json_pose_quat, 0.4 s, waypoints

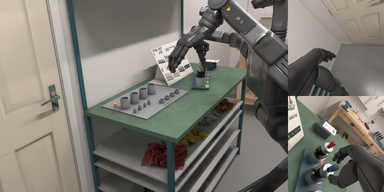R 190 -815 197, -10 -1 -99, -58 -81 7, 38, tips 15 20 124, 24 73 125, 6 73 125, -10 40 65, -22 40 58. L 405 289 423, 0 0 -100, -97 -25 0, 96, tips 15 12 123, 21 -106 124, 4 -106 125, -13 -107 122, -28 -104 102. Base. Camera 497 1171 668, 7 -93 -37, -100 -5 -5
{"right": {"position": [0.190, -0.815, 0.197], "rotation": [0.022, 0.951, -0.304, -0.046], "gripper": 0.038, "thumb": [0.015, 0.020, 0.124], "index": [0.024, 0.073, 0.125], "middle": [0.006, 0.073, 0.125], "ring": [-0.010, 0.040, 0.065], "little": [-0.022, 0.040, 0.058]}, "left": {"position": [0.405, 0.289, 0.423], "rotation": [0.002, -0.790, 0.614, 0.000], "gripper": 0.096, "thumb": [0.015, 0.012, 0.123], "index": [0.021, -0.106, 0.124], "middle": [0.004, -0.106, 0.125], "ring": [-0.013, -0.107, 0.122], "little": [-0.028, -0.104, 0.102]}, "base": [0.000, 0.000, 0.000]}

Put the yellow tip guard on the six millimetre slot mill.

{"right": {"position": [0.235, -0.779, 0.220], "rotation": [0.026, 0.972, -0.229, -0.044], "middle": [0.006, 0.074, 0.125], "little": [-0.021, 0.040, 0.059]}, "left": {"position": [0.405, 0.290, 0.423], "rotation": [0.001, -0.790, 0.614, 0.001]}}
